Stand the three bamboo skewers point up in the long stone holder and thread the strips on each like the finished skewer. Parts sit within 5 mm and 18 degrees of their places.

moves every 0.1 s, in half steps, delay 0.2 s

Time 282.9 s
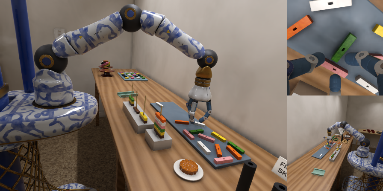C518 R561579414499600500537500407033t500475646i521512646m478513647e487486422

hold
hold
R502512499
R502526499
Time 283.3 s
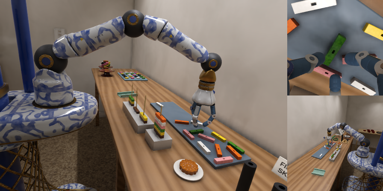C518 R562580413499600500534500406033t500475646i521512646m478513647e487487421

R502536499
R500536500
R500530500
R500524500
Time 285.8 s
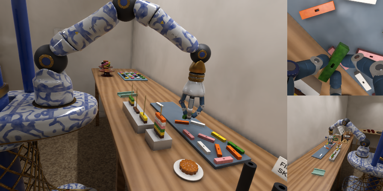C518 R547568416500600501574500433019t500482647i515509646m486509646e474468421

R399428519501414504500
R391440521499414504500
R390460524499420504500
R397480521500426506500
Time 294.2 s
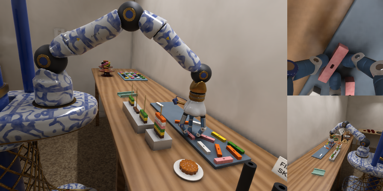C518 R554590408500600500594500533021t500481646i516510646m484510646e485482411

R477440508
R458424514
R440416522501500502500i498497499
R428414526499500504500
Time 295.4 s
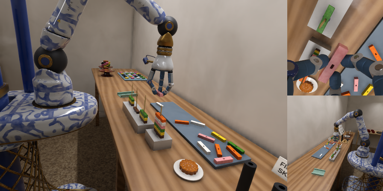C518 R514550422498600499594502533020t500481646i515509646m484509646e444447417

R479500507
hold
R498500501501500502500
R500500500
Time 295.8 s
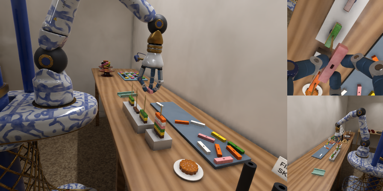C518 R508549424497600499594503533020t500481646i515509646m484509646e440445417

R498500501
R491504503501502497500
R485508505504502494500
R489510504
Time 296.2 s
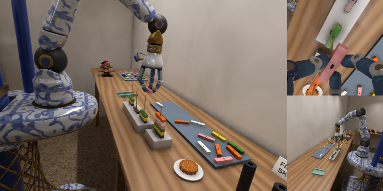C518 R507550424498600500595502532020t500481646i515509646m484509646e439445417

R496512501
R501514502
R500516500
R497526499
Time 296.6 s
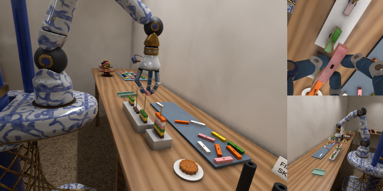C518 R506552425499600501595501532020t500481646i515509646m484509646e439445416

R497542499
R498564501
R498578501
R497568499t500504499i499497499m501498500
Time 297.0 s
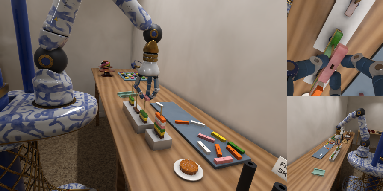C518 R505562424499600501595501532020t500481646i515509646m484509646e444447417

R496550499
R498524501
R498508501
hold
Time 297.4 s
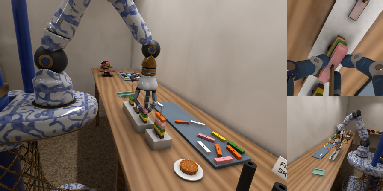C518 R505573424499600501595501532020t500482646i515509646m484509646e451450418

hold
hold
Rt500502499i499499499
R500500500t500501500i500499500m500499500
R500502500t500499500i501500500m499500500
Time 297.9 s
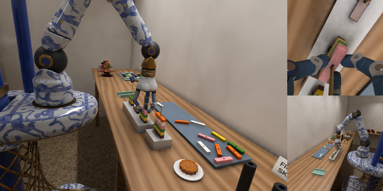C518 R505573424499600501595501532020t500481646i515509646m484509646e451450418

Rt500498500i502501500m498501500
R500498500t500498500i502501500m497501500
R500490500t500497500i503501500m497502500
R500474500t500496500i504502500m497502500
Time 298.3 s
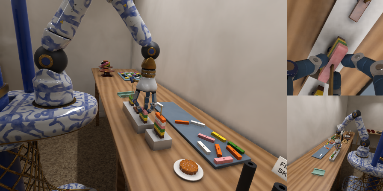C518 R505573424499600501595501532024t500479647i517510646m483510646e451450418

R500454500m497502500
R500422500500492500500i503502501
R504398499500486500500
R522392491500480500500
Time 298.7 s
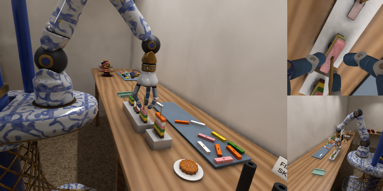C518 R505563425499600501594500534032t500475647i520511646m479512646e444447417

R547404484500476500500
R582450475498474501500
R609502466498476501500
R616542464500478500500
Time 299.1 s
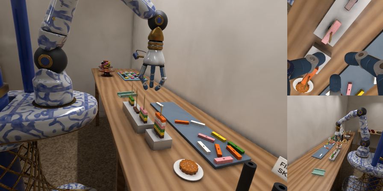C518 R515544421500600500587500550033t500475647i521512647m479512646e442446416

R612560463500478500500
R606572465499478498500
R603578466499480498500
R603578466499480498500
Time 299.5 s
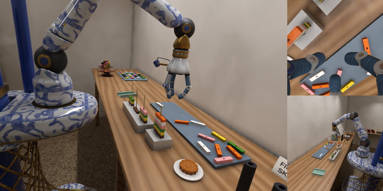C518 R539556414498600500578501563033t500475647i521512647m479513646e465459413

R601578469501480496500
R597576470501480496500
R588568473499482496500
R566554478499486498500
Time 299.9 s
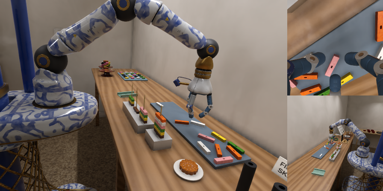C518 R560571407499600501567500574033t500475647i521512647m479513646e484480409

R544536486499490498500
R521518493
R508506497
hold
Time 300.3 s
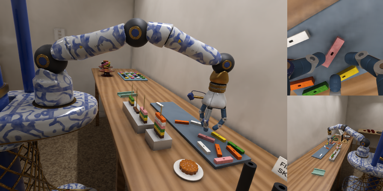C518 R570580404499600500562501579033t500475647i521512647m479513646e491497407

hold
R501514502
R501526502
R501534502
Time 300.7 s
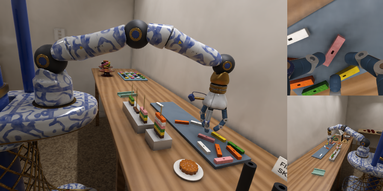C518 R570581404500600500562500579033t500475647i521512647m479513646e492497407

R500536500
R500532500500498500500
R500524500
R500514500
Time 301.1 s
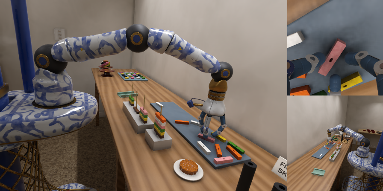C518 R570588404499600500561500579033t500475647i521512647m479513646e493501407

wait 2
Rt500503500i497499500m502499500
Rt500505500i495497500m503498500
Rt500505500
Rt500505500i496497500m503498500
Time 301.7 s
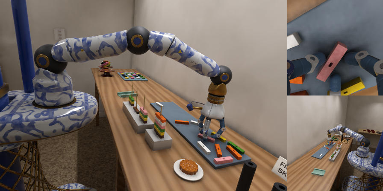C518 R570590404500600500561500579031t500477647i520512647m479512646e493502407

Rm504498500
Rt500501499i499499499m500499500
Rt500503498i495497497m503498498
hold
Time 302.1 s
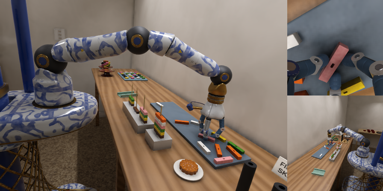C518 R570590404500600500561500579023t500481647i517510647m483510647e493502407

R498496501t500504499i496497499
R498478501
R494458506500502500500t500504499m501498500
R469442527500508500500i498497499
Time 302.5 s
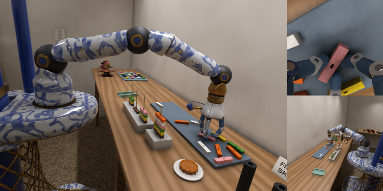C518 R570588404500600500561500579020t500482646i514509646m484510645e493500407

R442436549500512500500
R424436563500516500500
R416442570501518502500
R413442573501520502500
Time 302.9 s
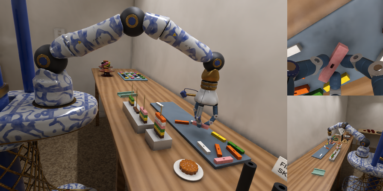C518 R560575413501600500567500574020t500482647i514509646m484510646e484481412

R413442573499520503500
R411442576499520503500
R411444576499520503500
R411444576501520504500
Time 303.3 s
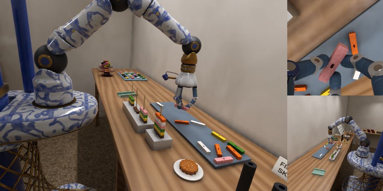C518 R541563429500600499577500563020t500482647i514509646m484510646e469462420

R413446575501518504500
R410454578499518503500
R406466579499520503500
R405480582501520504500
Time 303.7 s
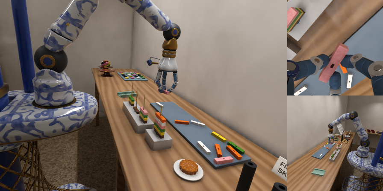C518 R522552445500600499585501552020t500482647i514509646m484510646e452451425

R407490581501520504500
R410498578501518502500i499496499
R418500571501516502500
R439500552501512502500
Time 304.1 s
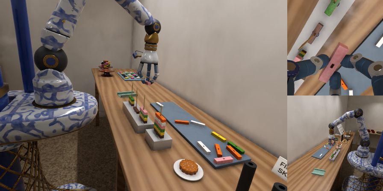C518 R501549463499600499592502539020t500482647i514509646m484510646e440446428

R461500534501508502500
R480500517
hold
hold
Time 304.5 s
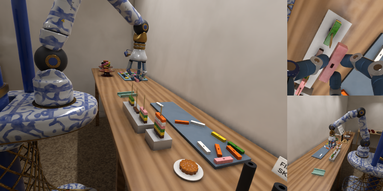C518 R491549471498600499594502533020t500482647i515508646m484510646e436445429

Rm500497500
R500500500
R492500503501504502500
R483502506501508502500
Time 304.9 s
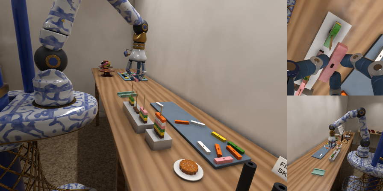C518 R491549471498600500594502533020t500481647i515508646m484509646e436445429

R485506505
R492510503500504500500
R498512501
R498512501
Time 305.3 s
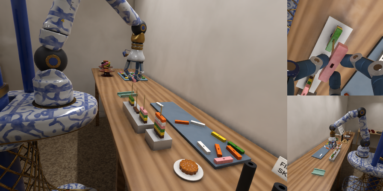C518 R489551472497600500596503529020t500481647i515508646m484509646e435445429

R498514501
R500518500
R499532498
R499550498
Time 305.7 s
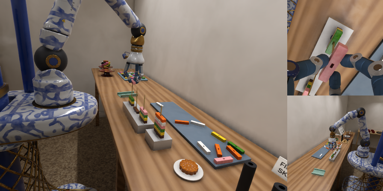C518 R488554472497600500596503529020t500481647i515508646m484509646e437446430

R499566498
R497570499
R497558499
R499540498
